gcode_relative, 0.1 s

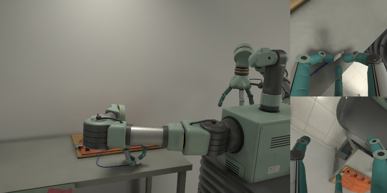R 295 -105 257, 0 0 -100, 0 100 0, 142, tips 0 -82 147, 71 41 147, -71 41 147. L 393 335 21, -8 -37 -92, -18 -91 38, 24, tips 0 20 132, 17 -10 132, -18 -10 132. Base. Camera -678 777 607, 89 -39 -24, -40 -92 3

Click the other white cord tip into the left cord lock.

T2 G91 G1 X-0.6 Y-0.5 Z-3.9 A0.0 B0.0 C0.0 S24.6
